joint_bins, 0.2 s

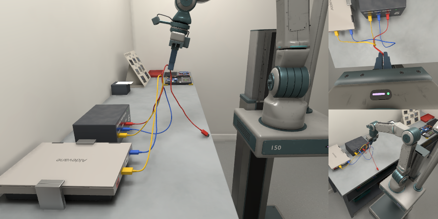R joints 9 -5 -82 113 -6 54 3, 29 -423 285, 0 -23 -97, -100 4 0, 3. Torso joints 533. Base. Camera 841 -433 398, -94 -2 -33, -1 100 -3

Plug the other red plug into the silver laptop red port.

139 142 127 127 150 127 103 0 128 128 128 128
